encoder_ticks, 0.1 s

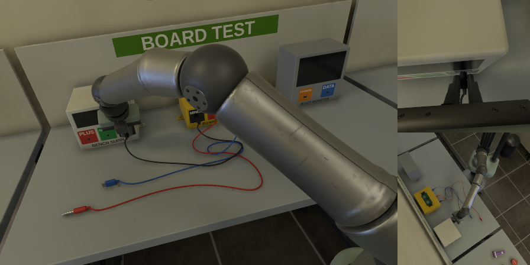R joints -13 50 -16 66 -9 43 46, 779 -19 909, 39 -29 -87, -59 -81 0, 12. Torso joints 446. Base. Camera 117 345 1377, 57 -60 -57, -76 -65 -8
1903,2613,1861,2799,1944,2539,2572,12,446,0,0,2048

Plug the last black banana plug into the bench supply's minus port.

1898,2613,1853,2804,1938,2527,2580,0,446,0,0,2048
